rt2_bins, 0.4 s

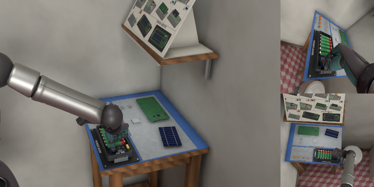R 487 -104 50, 3 4 -100, 65 76 5, 0, tips 15 36 125, 16 57 126, 7 43 70, -10 41 61, -21 40 55. Base. Camera -9 -928 771, 53 71 -47, 80 -60 0

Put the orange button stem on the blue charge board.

0 128 128 127 128 128 153 254 128 128 128 128 128 128 128 128 128 128 128 128 128 128 128 128 128 128
